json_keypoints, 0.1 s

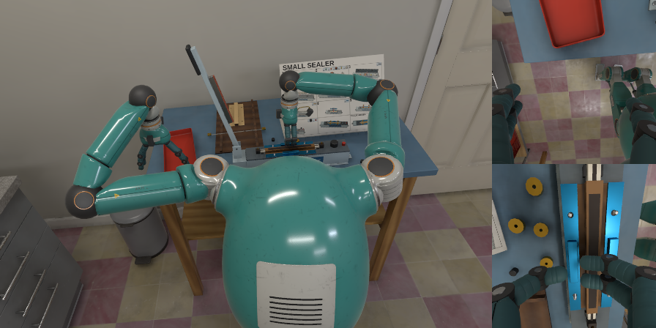R 411 7 85, -7 1 -100, -99 -14 7, 13, tips 0 -16 129, 12 14 131, -12 14 131. L 183 404 173, 0 0 -100, 0 -100 0, 126, tips 0 75 145, 12 -74 147, -12 -74 147. Base. Camera -554 28 826, 74 11 -66, 8 -99 -8
{"right": {"points": [418.9, 6.0, 204.8, 426.9, 9.1, 84.0, 394.3, 4.4, 86.2], "thumb": [0.0, -15.8, 129.2], "index": [11.5, 14.5, 130.6], "middle": [-11.5, 14.2, 130.9]}, "left": {"points": [183.3, 403.8, 293.4, 183.3, 330.7, 173.4, 183.3, 476.8, 173.3], "thumb": [0.0, 75.1, 145.5], "index": [11.5, -74.0, 146.6], "middle": [-11.5, -74.0, 146.5]}, "base": [0.0, 0.0, 0.000]}

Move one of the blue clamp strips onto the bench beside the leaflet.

{"right": {"points": [418.7, 5.9, 195.0, 426.8, 8.9, 74.2, 394.3, 4.3, 76.4], "thumb": [0.0, -16.1, 128.9], "index": [11.5, 14.2, 130.3], "middle": [-11.5, 14.1, 131.0]}, "left": {"points": [183.2, 404.0, 293.6, 183.2, 330.9, 173.6, 183.2, 477.0, 173.6]}, "base": [0.0, 0.2, 0.000]}
